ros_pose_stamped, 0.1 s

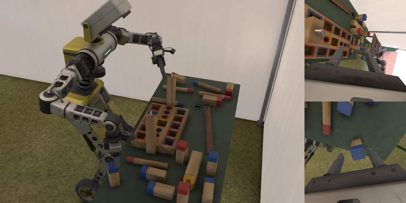R 365 -517 150, 0 0 -100, 52 -86 0, 69. L 427 28 302, 43 -71 -55, 3 -60 80, 63. Base. Camera 830 -1422 1162, -25 78 -57, 95 31 0
right_pose: {position: {x: 0.3650, y: -0.5168, z: 0.1505}, orientation: {x: -0.964, y: -0.268, z: 0.000, w: 0.001}}
right_gripper: {position: 0.0690}
left_pose: {position: {x: 0.4269, y: 0.0278, z: 0.3016}, orientation: {x: 0.874, y: 0.113, z: 0.193, w: 0.432}}
left_gripper: {position: 0.0633}
base: {forward: 0.0000, left: 0.0000, turn_left: 0.000}

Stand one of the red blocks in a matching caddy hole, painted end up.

right_pose: {position: {x: 0.3650, y: -0.5168, z: 0.1503}, orientation: {x: -0.963, y: -0.268, z: 0.000, w: 0.001}}
left_pose: {position: {x: 0.4201, y: 0.0928, z: 0.3004}, orientation: {x: 0.855, y: 0.275, z: 0.125, w: 0.421}}
left_gripper: {position: 0.0683}
base: {forward: -0.0001, left: 0.0000, turn_left: 0.000}
